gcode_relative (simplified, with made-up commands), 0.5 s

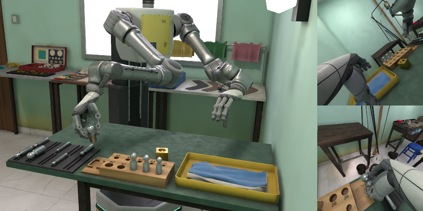R 462 -616 901, 48 7 -88, -32 -91 -25, 18, tips 16 36 134, 26 70 135, 6 71 135, -11 47 60. L 716 -213 928, 13 -48 -87, -24 84 -49, 93, tips 10 4 133, 25 -106 136, 6 -106 136, -11 -107 132. Base. Camera 1356 -1152 1303, -69 66 -28, 69 73 2

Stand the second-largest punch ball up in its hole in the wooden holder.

T1 G91 G1 X32.8 Y-6.2 Z-0.3 A-8.1 B-13.4 C10.4 S3.0
T1 M100 (thumb) -0.5 -0.8 0.9
T2 G91 G1 X0.0 Y0.0 Z0.0 A0.0 B0.0 C0.0 S93.9
